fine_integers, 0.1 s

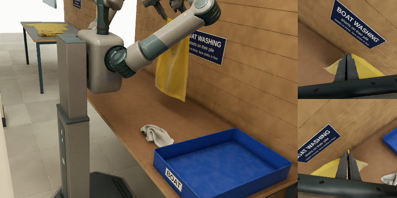R 510 -129 1438, 67 0 -75, -53 -70 -47, 4. L 511 129 1430, 67 -1 -74, 52 -71 48, 3. Base. Camera -449 -1328 1611, 48 78 -40, 87 -49 8
51030,-12859,143793,-24986,10424,-9539,405,51149,12874,142955,24925,10219,9592,258,0,0,0

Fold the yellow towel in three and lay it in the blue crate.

50995,-13031,143814,-24939,10306,-9526,0,51104,12702,143002,24922,10222,9632,25,-1024,-3100,-3
